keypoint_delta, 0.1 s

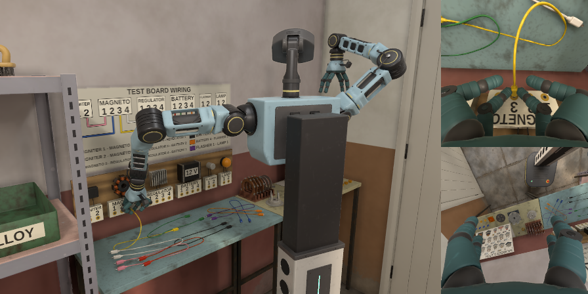R 541 67 1529, 0 100 0, -93 0 -38, 112, tips 19 -66 131, 19 66 131, -19 66 131, -19 -66 131. L -381 570 1282, -23 93 28, -76 1 -65, 29, tips 19 23 109, 19 -23 109, -19 -11 133, -19 11 133. Base. Camera 692, 0 22 98, 100 1 0

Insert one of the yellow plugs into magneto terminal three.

R499500501500500500500500500 L502499498497501496504501502t500501500i500499500m500518492r500483492 B500500500
